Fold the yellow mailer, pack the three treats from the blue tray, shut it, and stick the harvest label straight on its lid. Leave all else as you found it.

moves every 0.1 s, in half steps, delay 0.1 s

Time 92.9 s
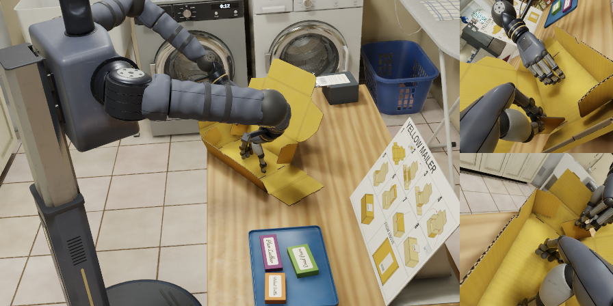C533 R499765645499600501444498583084t515497624i521596625m504597625r488597621l472596607e508671563 L486750687517598502436510576000t514460625i524449626m507446624r490460558l479460553e408654724

Rt497502500m499503501 L483520483509500489500
L485520486508498491500r499499499l500499499
L488518489505500493500
Rm499502501 L493514493504500496500
Rt497503500 L497510497t505482493i497511495r500498499
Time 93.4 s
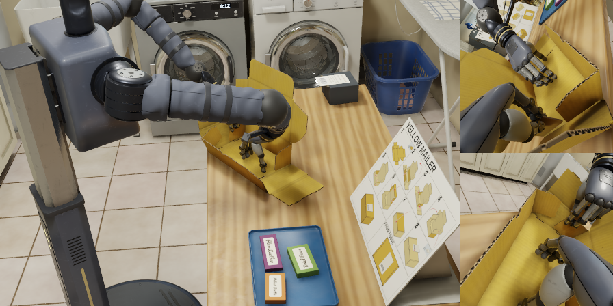C533 R499765645499600501444498583084t515497624i521596625m504597625r488597621l472596607e508671563 L482753683527596510436510576000t514460624i524448626m507446624r490459557l478459551e406654726

hold
hold
hold
R503494497t497496500i500506500m499508500r500506500l500506497 Lt506482493m499506498
R502472496t497487497i500514497m499519497r500513498l500512493
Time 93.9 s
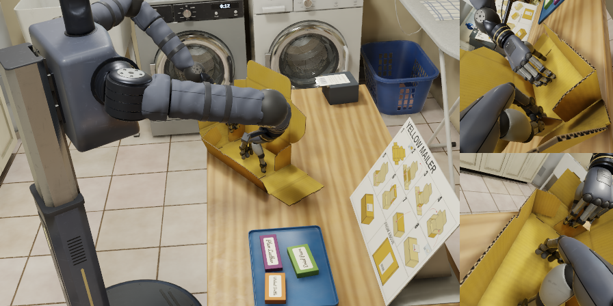C533 R499765645499600501444499583084t514498624i521597625m503597625r488597621l472596607e508671563 L482754683528595511436510576000t514460624i525449626m507446624r490457556l478458551e406654725

R503468497500504503500t501481493i500521491m500522491r500522492l500516490
R505478490502512506500t503477489i500519489m501522486r500521489l498521483 L500504500
R508482485504518510500t500479486i500517488m501512489r500519487l497519482
R511480482505520512500t500486489i500513489m501509491
R511478479506524513500t501493492i500508493m500505495r500507494l499504495
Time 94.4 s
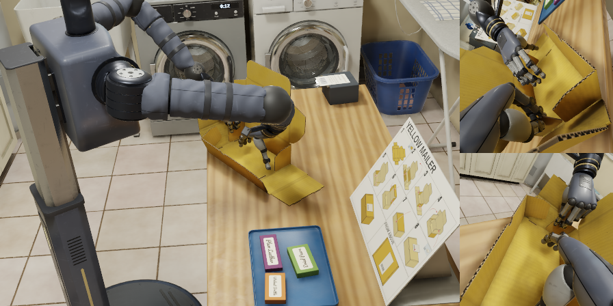C533 R500758642494600503452495588096t514470612i521624612m504626612r487626609l470622587e510667558 L482754683528595511436510576000t514460624i525448626m507446625r490457556l478458551e406654725

R510476478507528517500l499503497
R511474477507530517500
R513476475507530517500 Lt507482493i496512495m499506497
R514474477509530516500
R511476477509530516500
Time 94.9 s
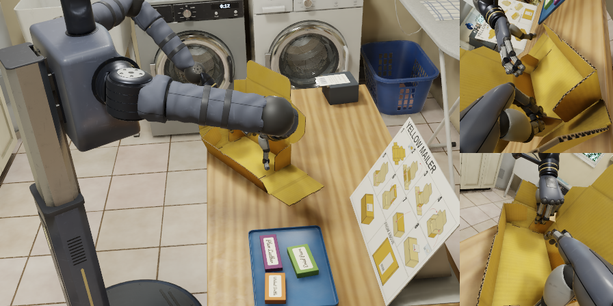C533 R502752637482598512476484596096t515464606i521630607m504630608r487631605l469625583e509666544 L482754683528595511436510576000t515460624i525448626m507446625r490457556l478458551e406654725

R510476475507530517500
R510476475507530517500
R510478478509530516500
R507482481509528516500
R504486486507528517500
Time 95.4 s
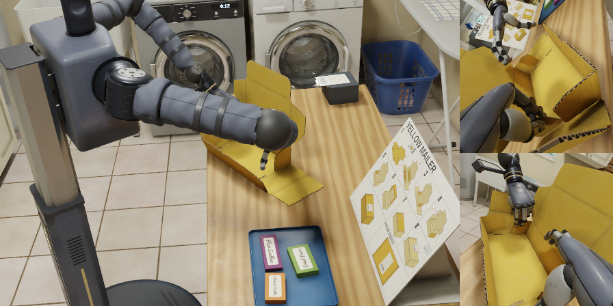C533 R505745631473593526507475597096t515464606i521630607m504630608r487631605l469625583e507666529 L482754683528595511436510576000t515460624i525448626m506446625r490457556l478458551e406654725

R499492490507530517500
R496498496507530517500
R493502498509530516500
R493502498509530516500
R492502499509528516500
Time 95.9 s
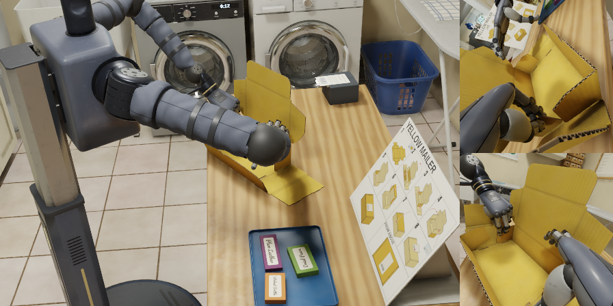C533 R504743630468585543541472587096t515464606i521630607m504630608r487631605l469625583e503670520 L482754683528595511436510576000t515460624i525448626m506446625r490457556l478458551e406654725

R492502499507528517500
R492502499507530517500
R492502499509530516500 Lt507482493i496513494
R493502498509530516500
R493502498508528515500e481526487
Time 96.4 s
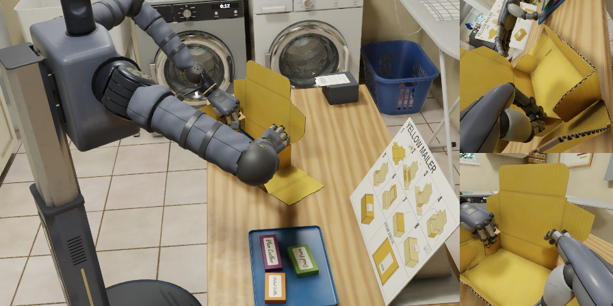C533 R502743630469576558567474569096t515464606i521630607m504630608r487631605l469625583e497678514 L482754683528595511436510576000t515460624i526448626m506446625r490457556l478458551e406654725

R493502501506524513500
R494502502505520512500
R494502500505516509500
hold
R500500500501502501500
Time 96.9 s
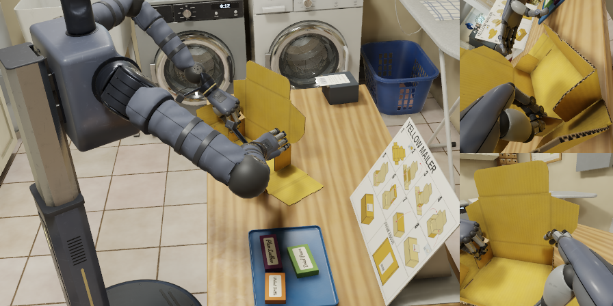C533 R501743630474569567582479553096t515464606i521630607m504630608r487631605l469625583e492684511 L482754683528595511436510576000t515460624i526449626m506446625r490457556l478458551e406654725

hold
hold
R497522503502500496500
R497542503505500490500 Lt507482493i494514495m499505498
R499544501506500492500
R500534500503500495500
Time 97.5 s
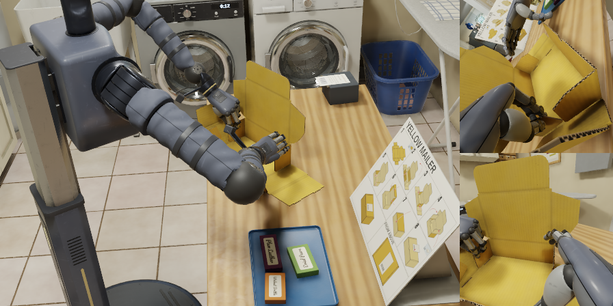C533 R501747631476569569581476553096t515464606i521630607m504630608r487631605l469625583e489690511 L482754683528595511436510576000t516460624i526448626m506446625r490457556l478458551e406654725

R500522500
R501514501t498500501
R503510500
R501510501500500503500
R500510500498500504500t498501500
